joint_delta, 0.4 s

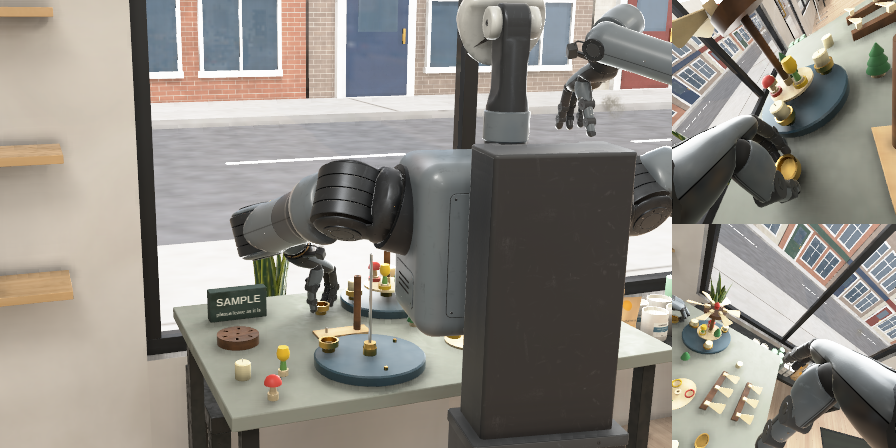R joints 35 111 -2 122 102 -77 41, 492 -322 454, 0 0 -100, 100 0 0, 96, tips 17 -13 122, 29 106 123, 6 107 125, -18 107 121. L joints 59 36 -60 57 84 -45 -22, 733 157 26, 0 -1 -100, -72 70 0, 35, tips 16 -20 124, 26 -71 125, 6 -71 124, -13 -40 67. Torso joints 675. Base. Camera -1096 447 670, 96 -17 -24, -17 -98 1

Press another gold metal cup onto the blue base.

Rt500500500 L500500500500500500500482t502481496i499509498m500508498r500500497
